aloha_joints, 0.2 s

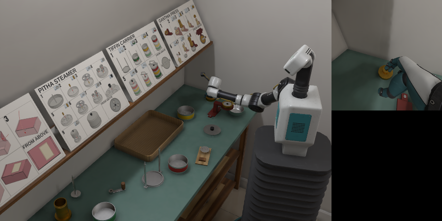R joints 24 38 62 -8 -75 112, 466 -670 78, 40 -18 -90, -42 -91 0, 60, tips 15 10 125, 23 84 126, 6 84 126, -10 40 66, -21 39 60. Torso joints 369. Base. Camera 293 1547 1457, 17 -80 -57, -98 -21 0
[0.427, 0.657, 1.084, -0.136, -1.308, 1.963, 0.62, 0.015, 0.010, 0.125, 0.023, 0.084, 0.126, 0.006, 0.084, 0.126, -0.010, 0.040, 0.066, -0.021, 0.039, 0.060, 0.369, 0.000, 0.000, 0.000]

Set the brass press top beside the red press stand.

[0.395, 0.681, 1.092, -0.126, -1.304, 2.033, 0.62, 0.015, 0.010, 0.125, 0.023, 0.085, 0.126, 0.006, 0.084, 0.125, -0.010, 0.040, 0.065, -0.021, 0.039, 0.060, 0.369, 0.000, 0.000, 0.000]
